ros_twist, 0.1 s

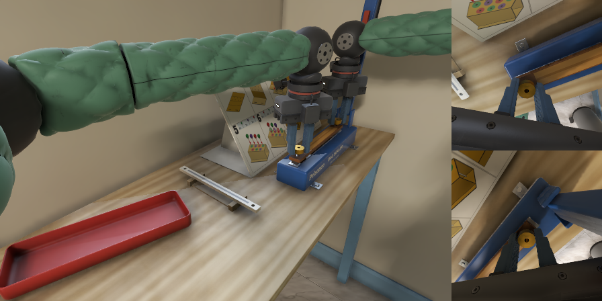R 946 -198 92, 0 1 -100, 6 -100 -1, 25. L 802 -26 92, 0 0 -100, 6 -100 0, 25. Camera 304 197 369, 88 -10 -47, -13 -99 -5

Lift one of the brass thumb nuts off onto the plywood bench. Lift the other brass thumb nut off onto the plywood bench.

right_twist: {linear: {x: -0.010, y: -0.002, z: 0.005}, angular: {x: -0.05, y: -0.03, z: 0.04}}
right_gripper: {position: 0.019}
left_twist: {linear: {x: 0.000, y: 0.000, z: 0.000}, angular: {x: 0.00, y: 0.00, z: 0.00}}
left_gripper: {position: 0.019}
